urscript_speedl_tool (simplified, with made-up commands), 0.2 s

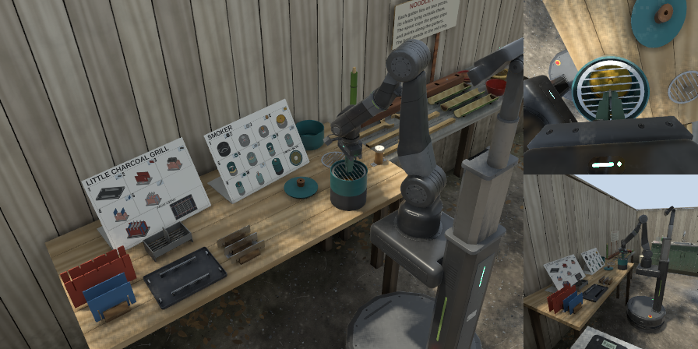R 243 1172 1573, 0 100 0, -31 0 95, 3. Base. Camera 1331, -5 60 80, 100 8 0

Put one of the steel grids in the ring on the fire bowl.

speedl(in_tool([0.005, -0.002, 0.146, 0.00, 0.00, 0.00]), a=5)
rq_move(255)
set_base([0.000, 0.000, 0.00])
